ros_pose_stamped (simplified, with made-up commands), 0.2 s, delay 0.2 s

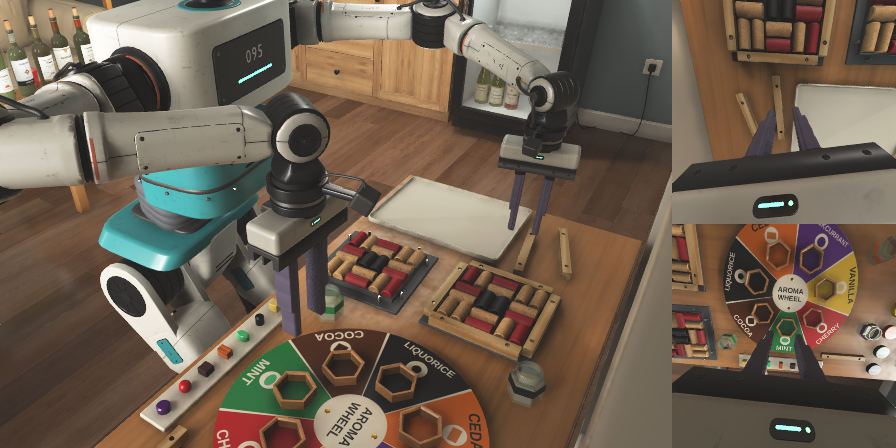R 400 -300 167, 0 0 -100, -17 -99 0, 40. L 599 186 74, -1 -1 -100, -100 -7 1, 32. Base. Camera 688 -773 668, -38 75 -55, 89 45 -1
right_pose: {position: {x: 0.4002, y: -0.3001, z: 0.1671}, orientation: {x: 0.996, y: -0.085, z: 0.000, w: 0.002}}
right_gripper: {position: 0.0395}
left_pose: {position: {x: 0.5992, y: 0.1858, z: 0.0745}, orientation: {x: 0.732, y: -0.682, z: -0.001, w: 0.006}}
left_gripper: {position: 0.0319}
base: {forward: 0.0000, left: 0.0000, turn_left: 0.000}

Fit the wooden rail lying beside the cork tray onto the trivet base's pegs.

right_pose: {position: {x: 0.4003, y: -0.3001, z: 0.1667}, orientation: {x: 0.996, y: -0.085, z: 0.000, w: 0.002}}
left_pose: {position: {x: 0.6123, y: 0.1925, z: 0.0523}, orientation: {x: 0.701, y: -0.713, z: 0.000, w: 0.000}}
